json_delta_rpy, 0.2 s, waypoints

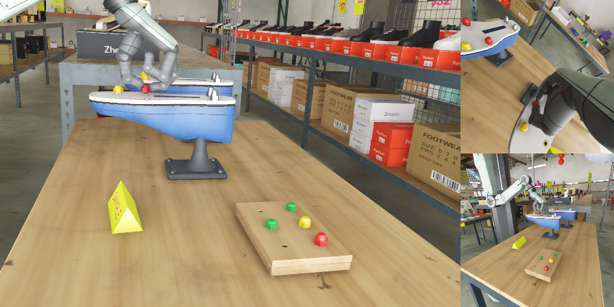R 147 417 162, -4 -13 -99, 30 94 -14, 2, tips 23 41 129, 24 71 131, 8 53 79, -14 49 72. Base. Camera 932 64 297, -77 56 -29, 57 82 6

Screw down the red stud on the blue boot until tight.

{"arm": {"position": {"x": -1.4, "y": -1.9, "z": -0.1}, "rotation": {"roll": -0.1, "pitch": -0.2, "yaw": -16.7}, "grip": 0.00, "thumb": {"thumb_x": 0.1, "thumb_y": 9.5, "thumb_z": -5.0}, "index": {"index_x": 2.0, "index_y": -10.7, "index_z": -5.6}, "middle": {"middle_x": 0.0, "middle_y": 0.5, "middle_z": -2.9}, "ring": {"ring_x": 0.0, "ring_y": 0.9, "ring_z": -3.0}}, "base": {"forward": -0.1, "left": 0.0, "turn_left": 0.0}}
